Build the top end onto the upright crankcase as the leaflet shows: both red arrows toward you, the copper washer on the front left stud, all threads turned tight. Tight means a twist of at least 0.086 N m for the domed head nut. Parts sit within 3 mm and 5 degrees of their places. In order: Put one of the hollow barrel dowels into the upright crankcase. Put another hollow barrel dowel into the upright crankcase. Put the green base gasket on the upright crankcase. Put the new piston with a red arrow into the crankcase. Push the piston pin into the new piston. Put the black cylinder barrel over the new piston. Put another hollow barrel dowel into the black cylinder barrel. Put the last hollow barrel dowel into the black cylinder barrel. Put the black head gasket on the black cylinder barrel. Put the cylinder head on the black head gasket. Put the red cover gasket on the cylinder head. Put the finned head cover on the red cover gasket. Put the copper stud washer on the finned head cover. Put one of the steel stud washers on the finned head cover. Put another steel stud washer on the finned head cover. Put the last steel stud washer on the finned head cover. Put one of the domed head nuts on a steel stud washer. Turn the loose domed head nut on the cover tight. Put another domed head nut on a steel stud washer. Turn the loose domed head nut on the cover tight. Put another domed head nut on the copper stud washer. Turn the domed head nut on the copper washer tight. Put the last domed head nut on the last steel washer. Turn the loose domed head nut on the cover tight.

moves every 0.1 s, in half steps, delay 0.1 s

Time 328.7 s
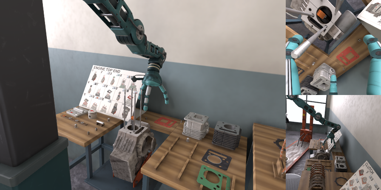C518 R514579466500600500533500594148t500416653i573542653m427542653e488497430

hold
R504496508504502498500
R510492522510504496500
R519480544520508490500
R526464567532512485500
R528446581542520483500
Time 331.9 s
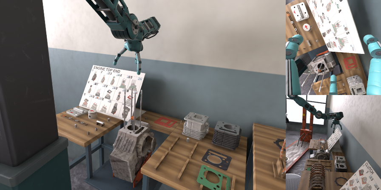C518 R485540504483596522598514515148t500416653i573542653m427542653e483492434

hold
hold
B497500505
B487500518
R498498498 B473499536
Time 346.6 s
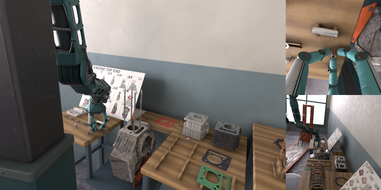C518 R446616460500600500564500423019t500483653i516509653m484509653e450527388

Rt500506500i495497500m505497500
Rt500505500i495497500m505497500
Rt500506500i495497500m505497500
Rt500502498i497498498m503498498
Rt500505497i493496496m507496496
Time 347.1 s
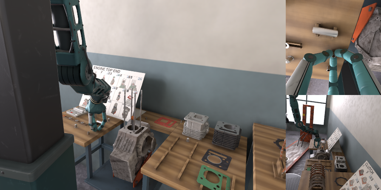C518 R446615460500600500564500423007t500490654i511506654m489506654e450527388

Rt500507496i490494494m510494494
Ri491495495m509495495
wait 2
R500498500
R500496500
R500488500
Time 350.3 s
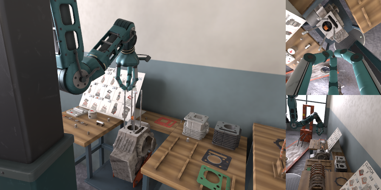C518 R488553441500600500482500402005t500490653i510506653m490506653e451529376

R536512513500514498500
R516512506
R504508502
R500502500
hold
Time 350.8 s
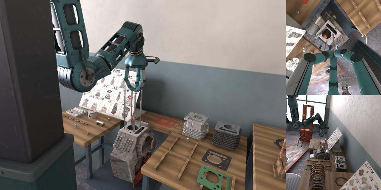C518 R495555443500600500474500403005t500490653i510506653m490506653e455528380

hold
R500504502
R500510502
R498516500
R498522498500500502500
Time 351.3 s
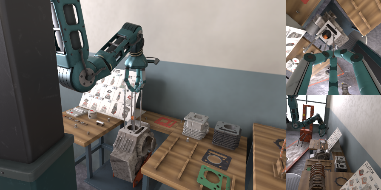C518 R495556443500600500474500403005t500490653i510506653m490506653e455528379

R500530498506500508500
R502540498514500516500
R504552496527498529500
R506560494537498539500
R506564494541500539500
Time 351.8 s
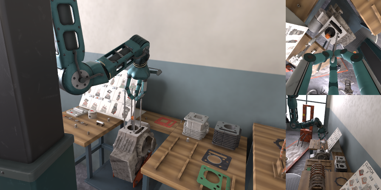C518 R495566443485598513475509404005t500490653i510506653m490506653e453529376

R504570496537502535500
R502580498525502523500
R500588500514502512500
R498594502i493495496m509494494
R498594502
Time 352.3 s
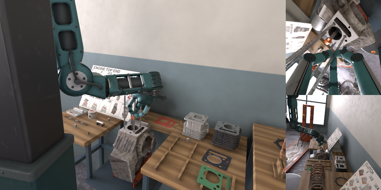C518 R495586443464586535469525408006t500489653i510505652m490506653e454529374

R498584502
R498570502
R498546502
R498526502t500506497i494496497m508494495
R498512500i495496498m507494496
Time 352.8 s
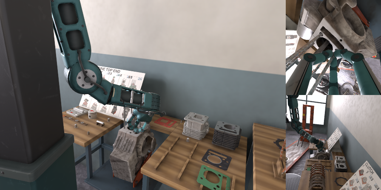C518 R495604443464586535470525408006t500489653i510506652m490506653e459528377

Ri494496497m508494495
R498500502t500505497i496497498m506495496
Ri496497498m506495496
Rt500504498i497497498m505496497
Rt500501499i498499499m502499499
Rt500499500i499500500m499500500
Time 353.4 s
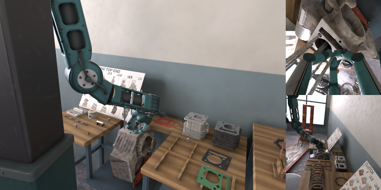C518 R495605443464587535470525408007t500489653i510506652m490506653e460528377

Rt500499500i501500500m499501500
Rt500498500i501501500m498501500
Rt500498500i502501500m498501500
Rt500494500i504503500m496502500
Rt500495500i505503500
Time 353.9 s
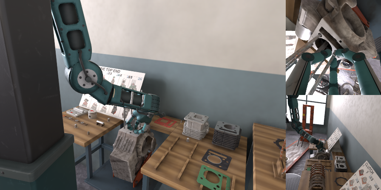C518 R495605443464586535470525408013t500486653i513507652m487507653e460528377

Ri505503500
hold
Ri504502501
Ri504502501
hold
Rt500501500i504502502
hold
R500500498t500499499i505503502m499501499
R504498494i506503502
R510496490t500498500
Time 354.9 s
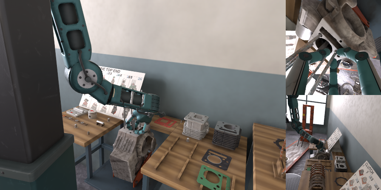C518 R495604443464587535470525408020t500482653i517510652m484509653e460528377

R522488480i505503502
R531476471
R537460465i499500500
R537452465i496498499
R529456469i495497499
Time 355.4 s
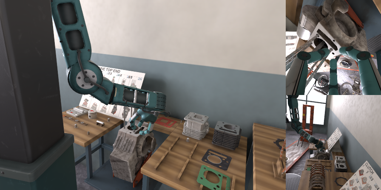C518 R501599437464586536470525408026t500480653i522512654m483510652e461528376

R520466480
R508482490
hold
R500500500
hold
R498500498i501501500m499501501
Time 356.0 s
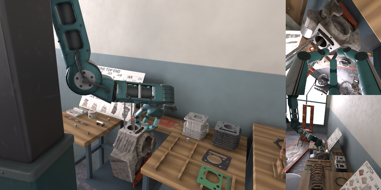C518 R506592432464586535470525408022t500480653i517510653m483510652e461528375

R486502492500498500500
R470504481498494498500
R445506463496488496500
R421508446496482494500
R408508432496476492500
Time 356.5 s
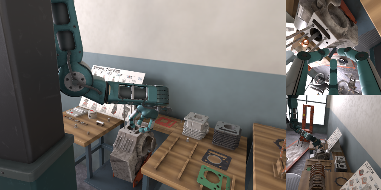C518 R497593426464588532476524406024t500480653i518510653m482510653e455529373

R410504428496470488500
R429502438494462484500
R445502455494454480500
R460506485494446478500
R460512509494442478500
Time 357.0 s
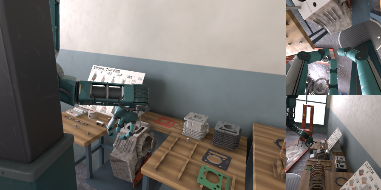C518 R478594411469594517511521403024t500480653i518510653m482510653e437528367

R453516529496442482500
R439520539496444486500
R429522542496446490500
R427524540498446490500
R433522548500446490500
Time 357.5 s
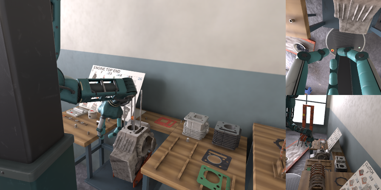C518 R464599418480598499560511421024t500480653i518510653m482510653e438528362

R441520561502446488500
R444516579506444488500
R440512593508444488500
R436508597510448488500
R434504590512454490500
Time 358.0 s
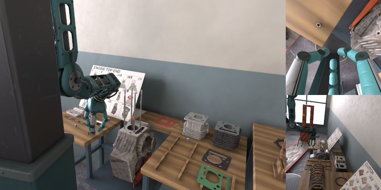C518 R448604437494600495592503460024t500480653i518510653m482510653e448529370

R446502567510466494500
R463500543506478498500
R482500520504490500500
R496498506502496500500
hold
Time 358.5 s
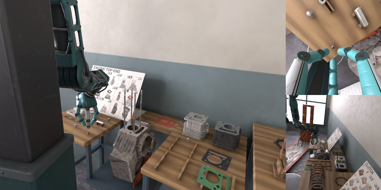C518 R438605449500600500598500482024t500480653i518510653m482510653e449528383

hold
R500510502
R500520502
R500532502
R500538500
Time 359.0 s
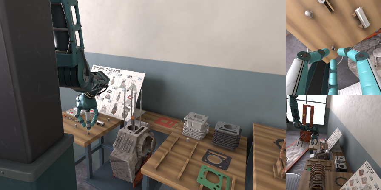C518 R438607450500600500598500483024t500480653i518510653m482510653e449528384

R500538500
R500530500
R500522500
R500514500
hold
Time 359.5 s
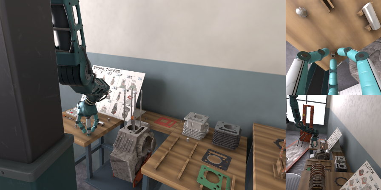C518 R438615450500600500598500483024t500480653i518510653m482510653e449527388

hold
hold
Rt500505500i495497500m505497500
hold
Rt500505500i495497500m506497500
Rt500505500i495497500m506497500
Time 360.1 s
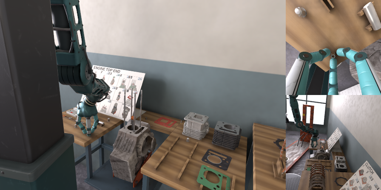C518 R438616450500600500598500483017t500484653i515508653m485508653e450527388

Rt500505500i495497500m506497500
Rt500505500i495497500m506497499
Rt500502499i498499499m503498498
Rt500504497i494496496m507496496
Rt500507496i490494494m510494494
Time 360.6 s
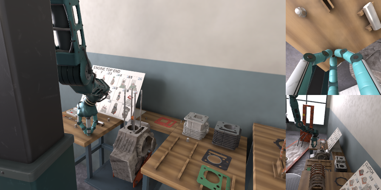C518 R438615450500600500598500483007t500488653i511506654m490506654e450527388

Ri491495494
hold
Ri492495495
hold
R500496500
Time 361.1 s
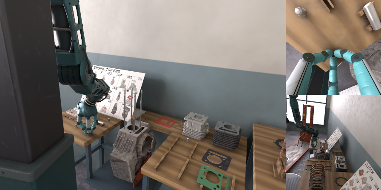C518 R438616450500600500598500483005t500489652i510506652m491505653e450527388

R500488500
R500478500
R500468500
R500458500
R500460498
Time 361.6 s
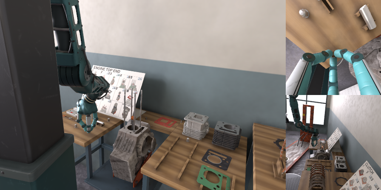C518 R438611450500600500598500483005t500489652i510506652m491505653e449528386

R500468500
R500482498
R500492500
hold
hold
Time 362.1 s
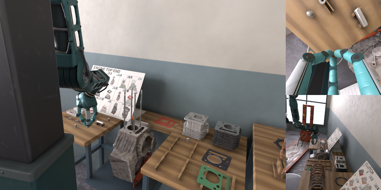C518 R438604449500600500598500483005t500489652i510506652m491505653e449528383

hold
R492488498
R482474498
R466450495
R452428489
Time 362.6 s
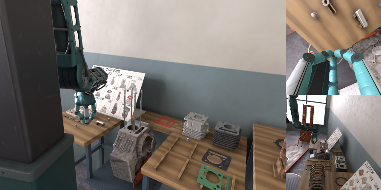C518 R436601449500600500598500482005t500489652i510506652m491505653e449528382

R438410481
R433398478500498502500
R433392474
R433392472498498500500
R435392467498498500500
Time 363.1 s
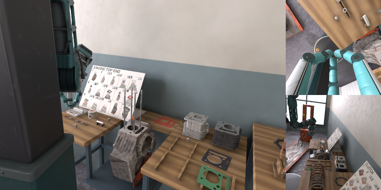C518 R420575444500600501599500484005t500489652i510506652m491505653e447529376

R439394465i493495496
R447402463498498502500
R455414467
R469438475498498500500
R480460484
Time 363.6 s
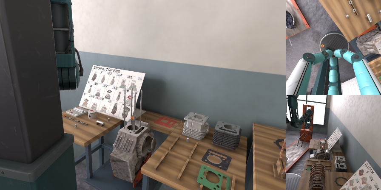C518 R406550435500600500599501485005t500489652i510506652m491505653e444529380

R492482492
hold
R500500500
R500500500
hold
B501500495
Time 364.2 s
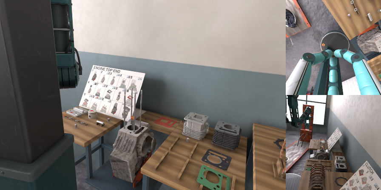C518 R404547433500600500599500486005t500489652i510506652m491505653e443528382

B503500486
B506500474
R502500502 B508500463
B511500453
B513499445
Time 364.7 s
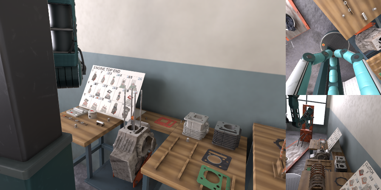C518 R411547439500600500597500478005t500489652i510506652m491505653e445528384

R502500502 B514499437
B515499431
R502500500i493495496m509494494 B517499426
Ri493495496m509494494 B518499421
Ri493495497m509494495 B519499418
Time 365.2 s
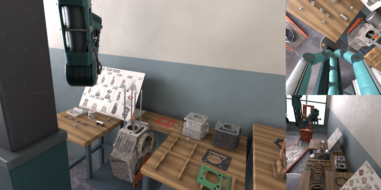C518 R436547452500600500589500455005t500489652i510506652m491505653e455528390

Ri493495497m509494495 B519498416
Ri493495496m508494495 B519498416
Ri493494496m509494495 B518498418
Ri493494496m509494495 B518498423
Ri493494496m509494495 B517499426
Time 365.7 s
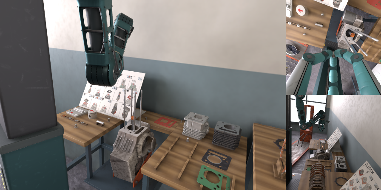C518 R470547459499600500572500430005t500489652i510506653m491505653e470528394

Ri493494496m509494495 B516499431
Ri493494496m509494495 B514499438
Ri493494496m509494495 B512499445
Ri493494496m509494495 B510499455
Ri493494496m509494495 B508499464
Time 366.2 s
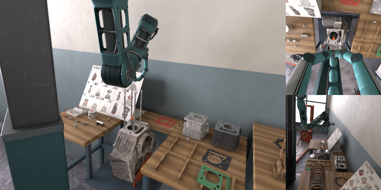C518 R497547457499600500554500416005t500489652i510506653m491505653e482528394

Ri493494496m509494495 B506499475
R498500500i493494496m509494495 B503499486
R496500502i493494496m509494495
Ri493494496m509494495
Ri493494496m509494495
